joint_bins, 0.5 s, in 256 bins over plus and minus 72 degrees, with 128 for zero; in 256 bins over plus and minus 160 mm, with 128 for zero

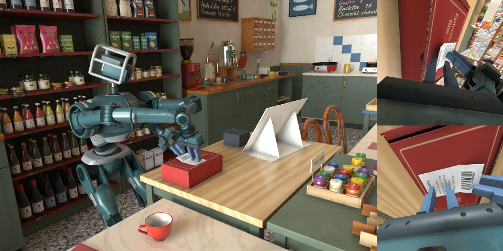R joints 103 7 -108 47 -55 75 -55, 605 -16 94, 2 31 -95, -100 0 -2, 23. L joints 95 13 -98 107 -143 89 9, 526 -20 101, 83 0 -56, 56 0 83, 17. Torso joints 262. Base. Camera 1383 -932 544, -64 73 -24, 75 65 -4

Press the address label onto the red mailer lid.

128 128 128 128 128 128 128 55 133 139 143 132 165 130 107 83 128 128 128 128
